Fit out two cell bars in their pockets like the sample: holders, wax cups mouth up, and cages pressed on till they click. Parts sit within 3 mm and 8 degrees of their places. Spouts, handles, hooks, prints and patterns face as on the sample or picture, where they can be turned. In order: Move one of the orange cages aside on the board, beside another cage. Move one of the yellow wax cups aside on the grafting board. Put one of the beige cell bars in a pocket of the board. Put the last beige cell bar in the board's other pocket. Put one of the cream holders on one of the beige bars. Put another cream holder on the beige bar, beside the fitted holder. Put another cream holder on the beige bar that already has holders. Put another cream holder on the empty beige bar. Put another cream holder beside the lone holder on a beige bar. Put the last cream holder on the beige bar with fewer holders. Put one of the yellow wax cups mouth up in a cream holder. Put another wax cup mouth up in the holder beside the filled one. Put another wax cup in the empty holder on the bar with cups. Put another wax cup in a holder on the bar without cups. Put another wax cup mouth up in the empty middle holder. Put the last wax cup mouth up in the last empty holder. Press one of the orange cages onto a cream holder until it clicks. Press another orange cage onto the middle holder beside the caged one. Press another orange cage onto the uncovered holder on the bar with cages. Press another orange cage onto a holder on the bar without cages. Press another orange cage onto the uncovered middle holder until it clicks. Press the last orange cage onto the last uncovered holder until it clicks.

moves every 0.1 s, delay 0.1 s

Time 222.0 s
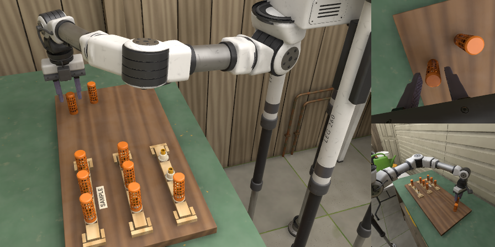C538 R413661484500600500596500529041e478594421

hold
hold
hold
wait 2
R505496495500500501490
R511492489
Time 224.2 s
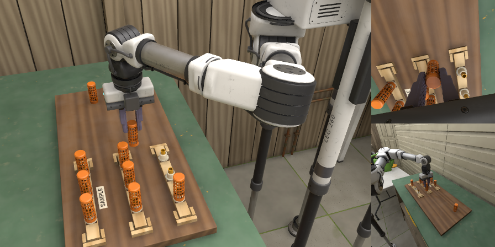C538 R467649434499600500596501529024e538587381

R540494463
R539495464
R536497466
R527502475
R517506484
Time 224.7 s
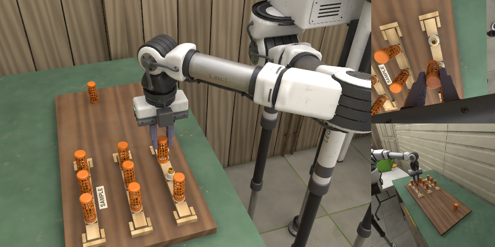C538 R486647415499600500596501529024e568589380

R508505492
hold
hold
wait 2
R500507500
R500513501
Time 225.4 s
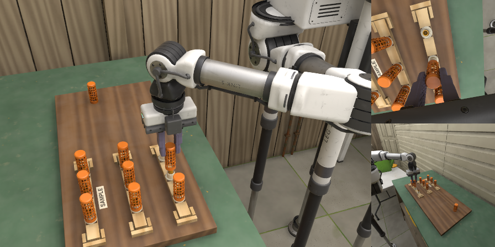C538 R489648413499600500596501529024e575591381

R500515501
R500513500
R500514500
R500515500
R500516500
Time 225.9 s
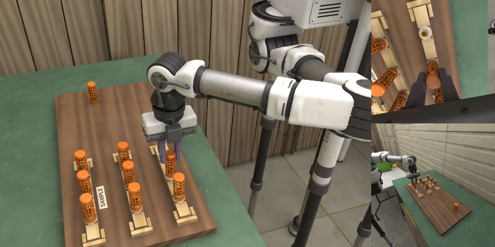C538 R489655413499600500596501529024e574594381

R500516500
R500517500
hold
hold
hold
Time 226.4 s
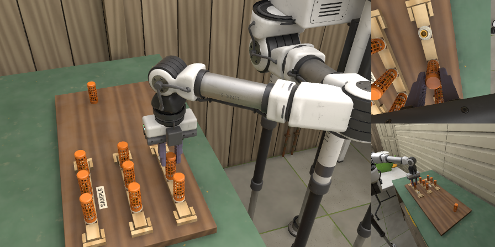C538 R489656413499600500596501529024e574595380

R500509500
R500504500501500499517
R500502501
R500501501
hold
hold
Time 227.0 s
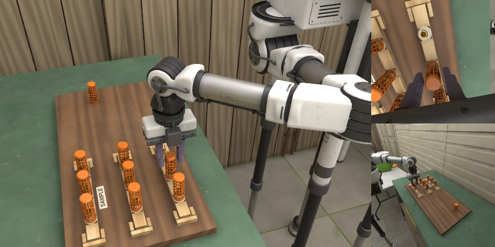C538 R489657413500600500596500529041e574595380

hold
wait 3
R500492500
R499482501
R495470507
R488465515
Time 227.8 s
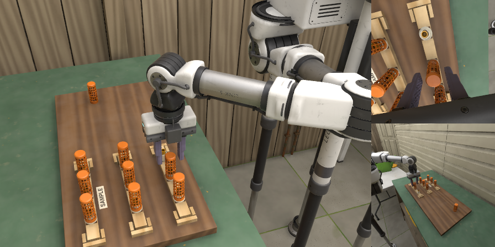C538 R489653413499600500596500529041e574593381

R479473528
R472487538
R467498544
R466502544
R467504544
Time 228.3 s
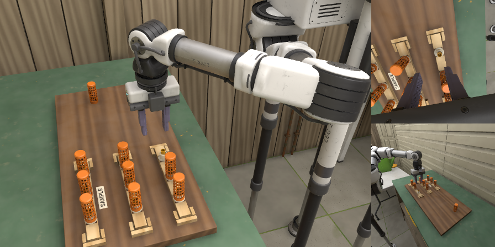C538 R478643428500600500596500529041e556585381

R468505544
R467504545
R467504545
R467504544
R467504544
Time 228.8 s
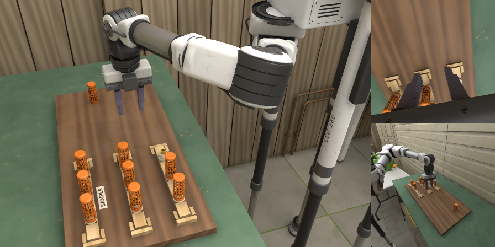C538 R461645450500600500596500529041e526581387

R467504544
R467504544
R467504544
R467503544
R468504544
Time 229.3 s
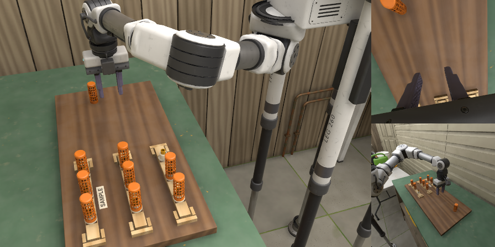C538 R445647472500600500596500529041e500580401

R468504544
R468505543500500501500
R470506539
R478509529
R487511518
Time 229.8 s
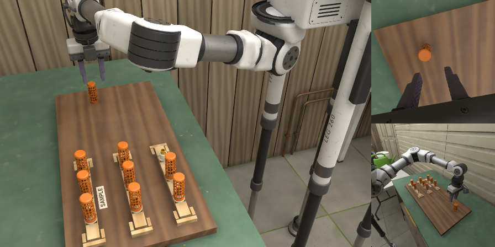C538 R429650494500600500596500529041e481583421

R494507507
R498503502
hold
hold
R500508499
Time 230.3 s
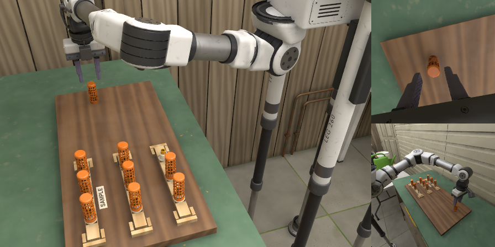C538 R426653499500600500596500529041e478585425

R500517500
R501522500
R501520500500500500476
R500513500
R500506500
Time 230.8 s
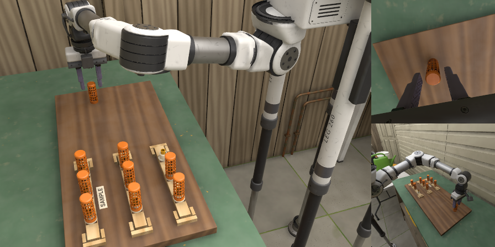C538 R426660499500600500596500529041e477589425

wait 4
R500500500500500500490
hold
hold
R505496494
R511492487
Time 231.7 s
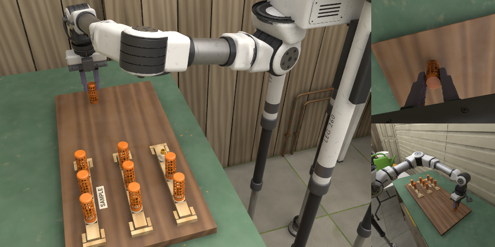C538 R426661499500600500596500529024e477589425

R522489474
R531489464
R536490456
R538491455
R539492454
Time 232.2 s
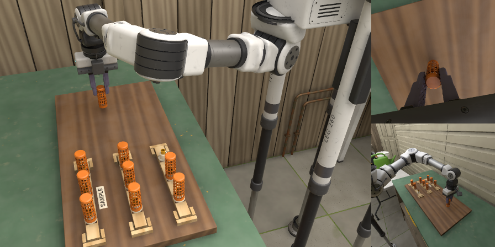C538 R439656483499600500596501529024e493584406

R539491454
R538491454
R538491454
R538491454
R539491455
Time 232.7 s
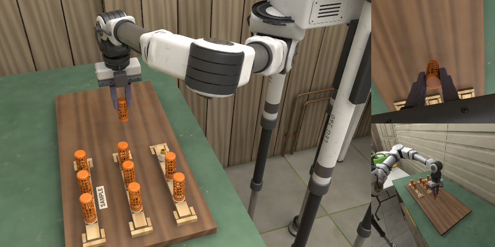C538 R456652462499600501596501529024e513581392

R538491455
R538492455
R537493455
R535495458
R527500468
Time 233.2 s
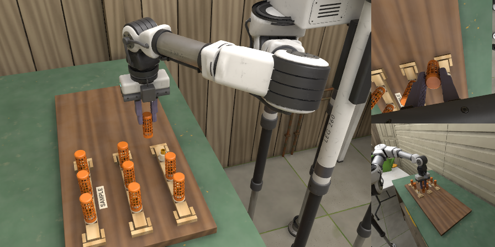C538 R477647437499600501596501529024e553582381

R518505479
R508505490
hold
hold
hold
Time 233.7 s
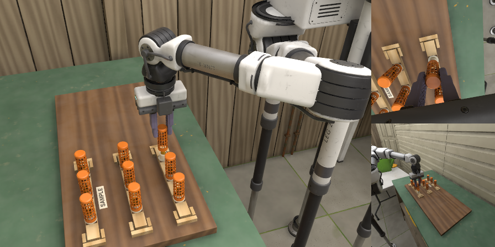C538 R484648430499600500596501529024e561584381

hold
R500507500
R500513500
R501515500
R500512500
R500513500
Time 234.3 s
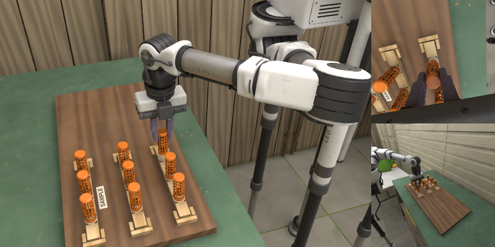C538 R484652430499600500596501529024e560586380

R500515500
R500516500
R500516500
R500517500
R500516500
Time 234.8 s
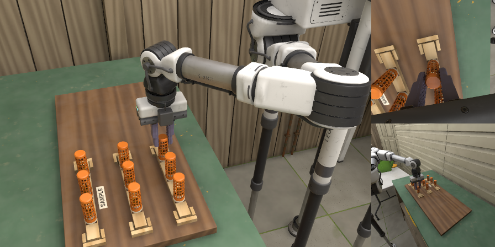C538 R484656430498600500596502529024e559588380

hold
hold
R500509500
R500504500500500499517
R500502500
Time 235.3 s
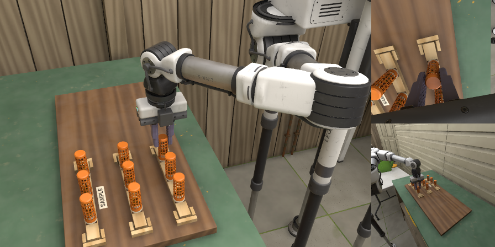C538 R484656430498600500596501529024e559588380

R500501500
hold
hold
hold
hold
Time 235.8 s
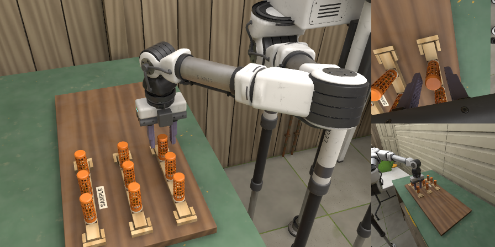C538 R484657430499600500596501529041e559588380

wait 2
R500493500
R500484500
R500471500
R501462500500500500540
R503455500500499500540
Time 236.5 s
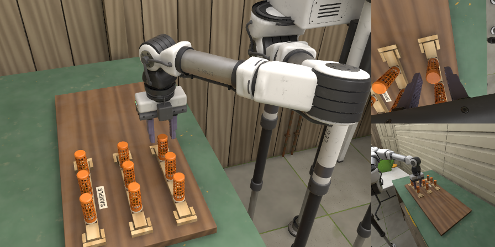C538 R484650430499600500596501529041e560585381

R507454502501500500540
R517461505500500500540
R526473508500500500540
R525489508500500499527
R517501506
